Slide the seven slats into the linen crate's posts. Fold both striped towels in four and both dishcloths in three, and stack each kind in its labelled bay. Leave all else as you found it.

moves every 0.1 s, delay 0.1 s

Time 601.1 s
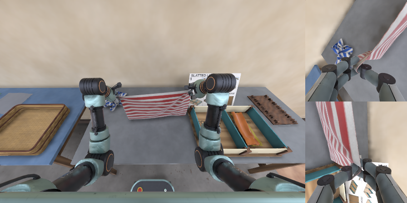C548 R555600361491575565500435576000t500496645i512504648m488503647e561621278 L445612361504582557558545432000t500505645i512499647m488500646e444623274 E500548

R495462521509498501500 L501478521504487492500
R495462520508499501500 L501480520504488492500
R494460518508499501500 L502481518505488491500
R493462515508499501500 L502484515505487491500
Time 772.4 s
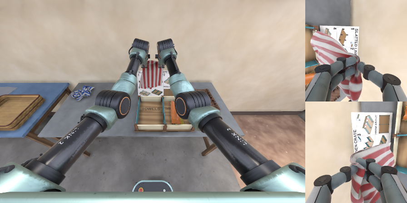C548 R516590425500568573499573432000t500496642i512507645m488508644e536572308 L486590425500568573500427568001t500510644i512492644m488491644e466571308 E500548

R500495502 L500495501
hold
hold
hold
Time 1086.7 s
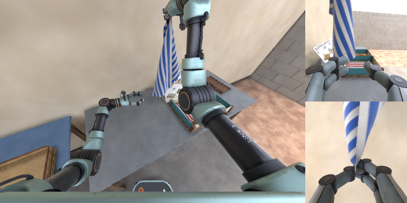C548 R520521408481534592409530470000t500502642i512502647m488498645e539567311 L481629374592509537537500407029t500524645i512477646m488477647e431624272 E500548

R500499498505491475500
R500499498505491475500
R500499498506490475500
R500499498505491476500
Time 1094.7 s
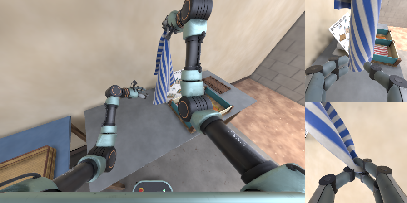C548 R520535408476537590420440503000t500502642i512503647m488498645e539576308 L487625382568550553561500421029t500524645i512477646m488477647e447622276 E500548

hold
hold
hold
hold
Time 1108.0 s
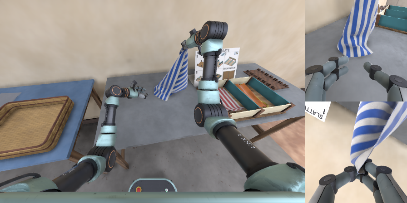C548 R549555414486545588420547463000t500503641i512503647m488495643e558587308 L487625382568550553561500421029t500524645i512477646m488477647e447622276 E500548

R528521498497504499500
R528519497497504499500
R524516496498503500500
R521513496498502500500
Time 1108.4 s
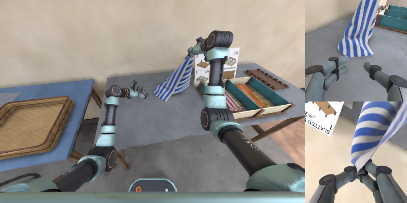C548 R562565413491549587419546465000t500503641i512503647m488495643e565591305 L487625382568550553561500421029t500524645i512477646m488477647e447622276 E500548

R516510497
R510506498499501500500
R505502498
hold
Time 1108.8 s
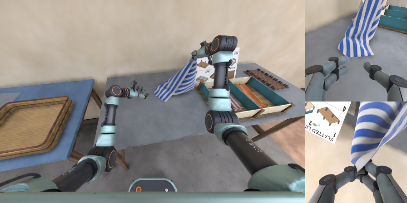C548 R568569413492550586418546466000t500503641i512503647m488495643e570593303 L487625382568550553561500421029t500524645i512477646m488477647e446622276 E500548

hold
hold
hold
hold
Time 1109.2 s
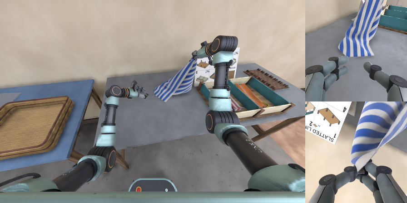C548 R568569412492550586418546466000t500503641i512503647m488495643e571594303 L487625382568550553561500421029t500524645i512477646m488477647e447622276 E500548

hold
hold
R498499499 L499499499
R495499500 L496499498 B501500498
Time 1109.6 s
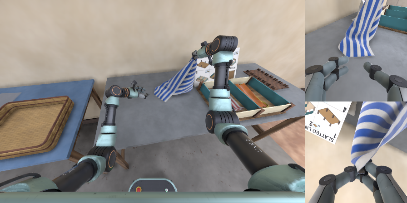C548 R568569412492550586418546466000t500503641i512503647m488495643e571594303 L487625382568550553561500421029t500524645i512477646m488477647e447622276 E500548

R491499500500499500500 L492499497500499500500 B502499494
R486499501500498499500 L488500496500498500500 B502499491
R483500502500498500500 L486500495500497500500 B502499488
R479499502500497500500 L482499493500497500500 B503499485
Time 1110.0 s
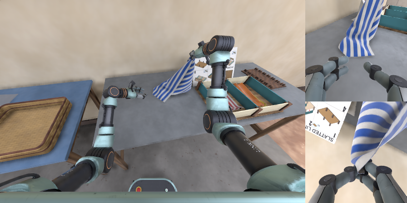C548 R564570413491550586419546464000t500503641i512503647m488495643e568593304 L483625381567550555563500422029t500524645i512477646m488477647e444623274 E500548

R475498501500496500500 L479498492500497500500 B504498483
R472499502500496500500 L476500492500496500500 B505498481
R469500503500496500500 L475500491500496500500 B505498479
R468499502500496500500 L473499490500496500500 B505498478
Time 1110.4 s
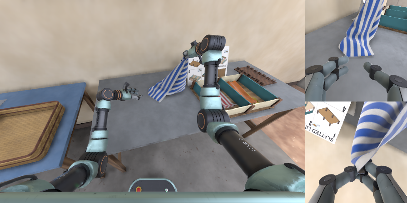C548 R553570414486550585420546460000t500503641i512503647m488495643e561593305 L474625379564550558567500426029t500524645i512477646m488477647e437625270 E500548

R466499500500496500500 L472499488500495500500 B505497477
R466499500500495500500 L472500488500495500500 B505497477
R466499500500495500500 L473500488501495500500 B505497477
R468499500500495500500 L474500488500496500500 B505498477
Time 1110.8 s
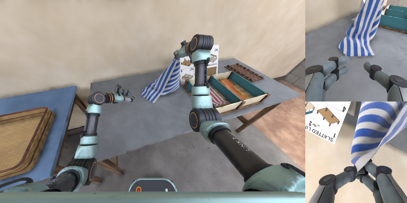C548 R538570415480550584423546455000t500503641i512503647m488495643e552591305 L462625374560550562572500431029t500524645i512477646m488477647e427627264 E500548

R469499499500496500500 L475499487500496500500 B505498478
R470499498500496500500 L476498488500496500500 B505498479
R473499498500496500500 L480500489500496500500 B504498482
R477499498500497500500 L483500490500497500500 B504498484
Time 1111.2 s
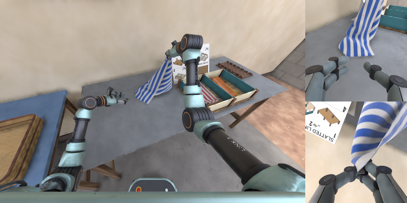C548 R525570415475550583426546450000t500503641i512503647m488495643e545590305 L452625369556550566576500435029t500524645i512477646m488477647e415626257 E500548

R481499497500498500500 L486499491501498500500 B503499487
R485499497500498500500 L488499493501498500500 B502499489
R489500498 L491499495 B501499492
R495499498500499500500 L495499496500499500500 B501499495
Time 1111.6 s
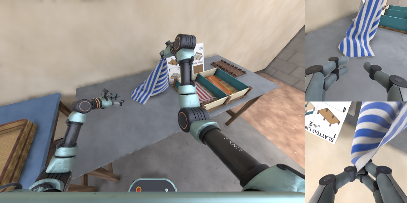C548 R518570415472550582428546448000t500503641i512503647m488495643e541589304 L446625366554550568578501438029t500524645i512477646m488477647e408624252 E500548

R498499499
hold
R500499499
hold
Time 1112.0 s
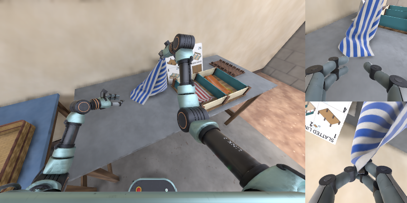C548 R516570415472550582428546447000t500503641i512503647m488495643e540588304 L445625366553550568579501438029t500524645i512477646m488477647e406624252 E500548

hold
hold
L502499500498500501500t500505500i500495500m500495500
L504499501496499503500t500508500i500492500m500492500
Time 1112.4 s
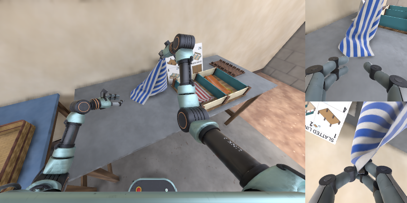C548 R516570415472550582428546447000t500503641i512503647m488495643e540588304 L445625366553550568579501438029t500524645i512477646m488477647e406624252 E500548

L507498504493498505500m500493500
L510498506491497507500
L514498508488497509500
L517499509485496510500
